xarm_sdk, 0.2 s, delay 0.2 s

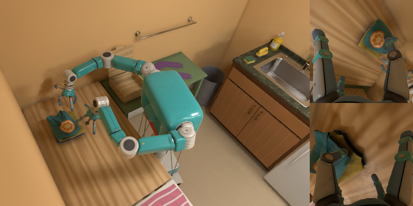R 597 -353 91, 23 23 -95, -95 -17 -27, 81, tips 0 -49 123, 96 0 108, 0 46 124, -92 0 112. L 495 -86 212, 31 -23 -92, 95 11 29, 126, tips 0 73 123, 94 0 110, 0 -73 123, -96 0 108. Base. Camera 586 755 1374, -35 -56 -76, -92 38 14
right.set_servo_cartesian([597.0, -352.9, 91.0, -164.0, 10.1, -76.6])
right.set_gripper_position(548)
right.move_thumb(0.0, -48.7, 123.3)
right.move_index(96.4, 0.0, 108.2)
right.move_middle(0.0, 46.1, 123.6)
right.move_ring(-92.0, 0.0, 112.2)
left.set_servo_cartesian([494.9, -85.7, 212.3, 162.7, 14.8, 92.1])
left.set_gripper_position(850)
left.move_thumb(0.0, 72.6, 122.9)
left.move_index(94.1, 0.0, 110.4)
left.move_middle(0.0, -72.6, 123.3)
left.move_ring(-96.1, 0.0, 108.2)
base.move(0.0, 0.0, 0.0)

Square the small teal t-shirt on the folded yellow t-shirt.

right.set_servo_cartesian([596.7, -333.3, 92.3, -160.0, 8.0, -75.4])
right.set_gripper_position(363)
right.move_thumb(0.0, -36.2, 123.3)
right.move_index(96.1, 0.0, 108.4)
right.move_middle(0.0, 27.8, 123.6)
right.move_ring(-95.9, 0.0, 108.3)
left.set_servo_cartesian([494.9, -85.8, 212.2, 162.7, 14.8, 92.1])
left.move_thumb(0.0, 72.9, 123.2)
left.move_index(96.7, 0.0, 108.0)
left.move_middle(0.0, -72.5, 123.4)
left.move_ring(-96.0, 0.0, 108.3)
base.move(-0.1, 0.0, 0.0)
